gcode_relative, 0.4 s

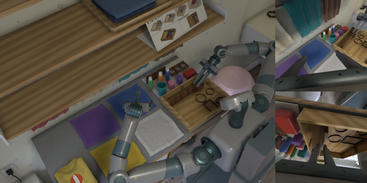R 473 -197 79, 8 71 -70, -99 11 0, 20. L 532 243 230, 51 -50 -70, -70 -71 0, 128. Base. Camera -301 830 1588, 52 -36 -78, -65 -75 -8

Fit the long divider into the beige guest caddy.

T1 G91 G1 X1.3 Y12.2 Z1.1 A-12.0 B1.4 C-0.3 S19.6
T2 G91 G1 X0.1 Y0.4 Z-0.1
